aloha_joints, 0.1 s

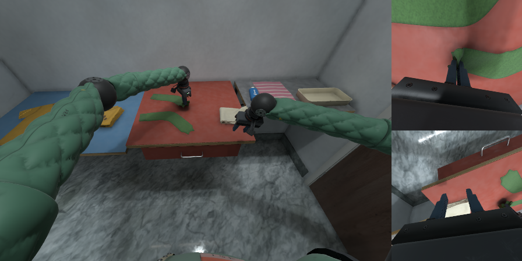R joints 62 63 -73 127 -118 75 -111, 664 -256 276, 32 15 -94, 7 98 18, 45. L joints 83 11 -100 51 92 -76 -20, 1015 22 199, 1 0 -100, 87 49 1, 5. Torso joints 766. Base. Head -3 45. Camera 149 -9 809, 70 -4 -72, -5 -100 0
[1.454, 0.192, -1.748, 0.883, 1.599, -1.325, -0.356, 0.04, 1.084, 1.098, -1.270, 2.221, -2.059, 1.308, -1.931, 0.41, 0.766, 0.000, 0.000, 0.000, -0.054, 0.787]

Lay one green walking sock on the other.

[1.495, 0.255, -1.731, 1.024, 1.597, -1.358, -0.264, 0.05, 1.082, 1.098, -1.272, 2.219, -2.061, 1.305, -1.931, 0.41, 0.768, 0.000, 0.000, 0.000, -0.054, 0.786]
